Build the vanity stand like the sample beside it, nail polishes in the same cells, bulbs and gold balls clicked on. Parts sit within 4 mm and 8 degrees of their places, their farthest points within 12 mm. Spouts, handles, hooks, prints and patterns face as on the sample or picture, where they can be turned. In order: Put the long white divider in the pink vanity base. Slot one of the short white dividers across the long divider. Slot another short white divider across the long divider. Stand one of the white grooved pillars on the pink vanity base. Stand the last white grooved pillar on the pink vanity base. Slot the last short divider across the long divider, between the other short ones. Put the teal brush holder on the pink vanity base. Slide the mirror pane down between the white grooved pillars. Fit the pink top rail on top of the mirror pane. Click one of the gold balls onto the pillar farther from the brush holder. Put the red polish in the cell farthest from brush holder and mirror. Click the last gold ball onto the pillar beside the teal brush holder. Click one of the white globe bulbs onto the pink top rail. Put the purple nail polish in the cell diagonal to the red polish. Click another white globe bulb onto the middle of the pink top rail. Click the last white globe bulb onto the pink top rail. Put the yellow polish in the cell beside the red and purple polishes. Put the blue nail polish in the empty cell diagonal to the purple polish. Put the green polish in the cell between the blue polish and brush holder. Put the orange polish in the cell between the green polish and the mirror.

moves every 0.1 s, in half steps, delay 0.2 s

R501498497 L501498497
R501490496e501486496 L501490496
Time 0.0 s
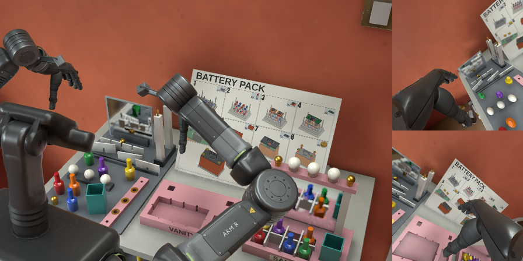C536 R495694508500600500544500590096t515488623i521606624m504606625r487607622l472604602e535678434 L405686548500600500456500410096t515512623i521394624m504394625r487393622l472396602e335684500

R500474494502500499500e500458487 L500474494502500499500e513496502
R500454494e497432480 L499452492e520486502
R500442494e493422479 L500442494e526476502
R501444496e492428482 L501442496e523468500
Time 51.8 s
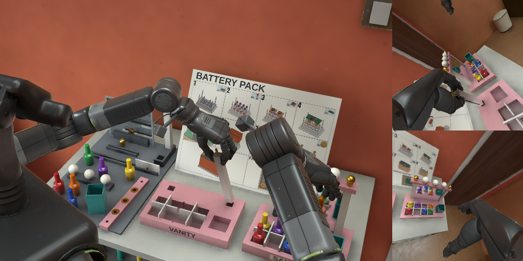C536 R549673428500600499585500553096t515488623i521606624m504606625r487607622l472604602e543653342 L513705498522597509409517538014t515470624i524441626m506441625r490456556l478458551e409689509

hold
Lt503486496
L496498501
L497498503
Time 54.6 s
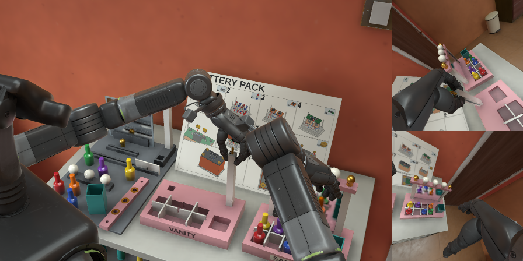C536 R549673428500600500585500553096t515488623i521606624m504606625r487607622l472604602e543652342 L522707502501600500408501539014t515470624i524441626m507441625r490456556l478458551e427680503

hold
L496510499t502483495i498511496m499506498
L496514501t503480493i498513495m499508497
L495520504t503479493
L493522505
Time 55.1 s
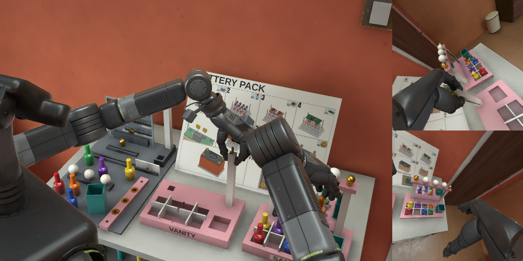C536 R549673428500600500585500553096t515488623i521606624m504606625r487607622l472604602e543653342 L522707502501600500408501539013t515470624i524441625m506441625r490456556l478458551e427680503

L492522503501500502500
hold
hold
L495528504t503475490i497515494m499509496
L495536504t505465484i496520491m499514493
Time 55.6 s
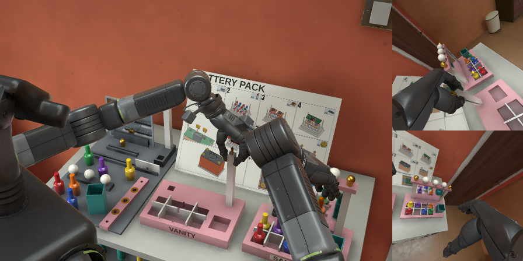C536 R549673428500600500585500553096t515488623i521606624m504606625r487607622l472604602e543653342 L522708502501600500408501539013t515469624i524441625m506441625r490456556l478458551e427680503

L493540505t504464483i496519492m499517491
L493542505
L493546505
L493550505
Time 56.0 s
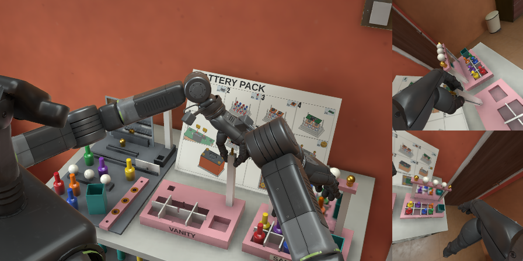C536 R549673427500600500585500553096t515488623i521606624m504606625r487607622l472604602e543653342 L522709502502600500408501539012t515469624i524442625m505441624r490456556l478458551e427681502

L494554506
L493554509
hold
L492542507
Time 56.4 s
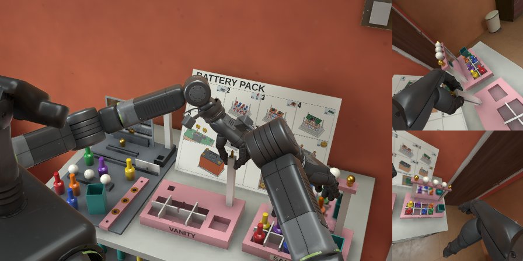C536 R549673427500600500585500553096t515488623i521606624m504606625r487607622l472604602e543653342 L522712503502600500408502539012t514468624i522441625m504442624r490456556l478458551e426683502

hold
hold
hold
L496514501
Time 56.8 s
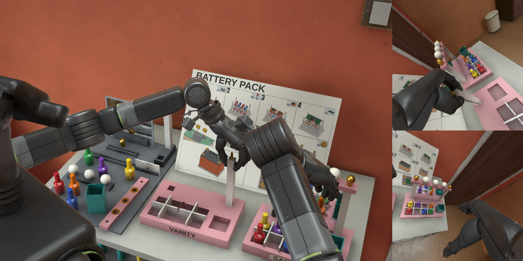C536 R549673427500600500585500553096t515488623i521606624m504606625r487607622l472604602e543653342 L522713503502600500408502539012t514469624i522441625m504442624r490456556l478458551e426683502

L499496496t504472489i499515494m501512494
L501494496t501490497i500505498m501504498
Lt500500499i499499500m499500500
L496496495t499500499i499498500m499499500
Lt500501500i499498500m499498500
